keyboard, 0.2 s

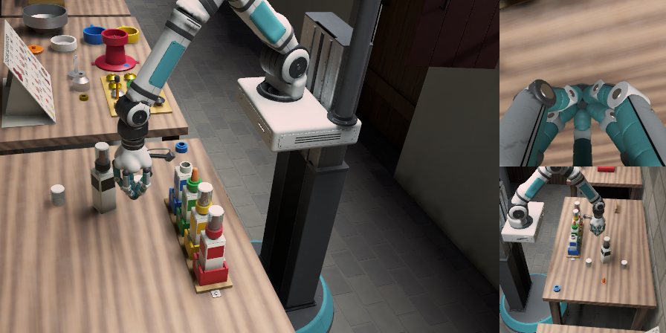R -220 939 1203, 0 100 0, -76 0 -65, 8, tips 0 -14 146, 13 -4 146, 7 9 147, -7 8 147, -12 -4 147. Base. Camera 1093, 6 56 82, 99 -11 0

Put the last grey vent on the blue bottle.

> d36 r21 w32 q4 x8
